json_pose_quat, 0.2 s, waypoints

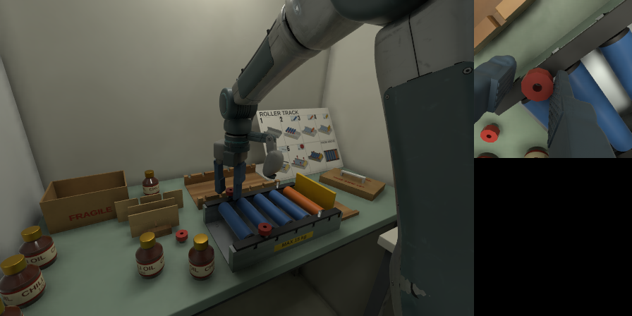R 520 -42 76, 0 0 -100, -83 -56 0, 38. Base. Camera 60 212 377, 82 -46 -34, -48 -88 3
{"arm": {"position": [0.520, -0.042, 0.076], "rotation": [0.002, -0.884, 0.467, -0.001], "gripper": 0.038}, "base": [0.000, 0.000, 0.000]}

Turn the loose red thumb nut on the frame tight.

{"arm": {"position": [0.523, -0.043, 0.075], "rotation": [-0.001, -0.903, 0.429, -0.004], "gripper": 0.018}}
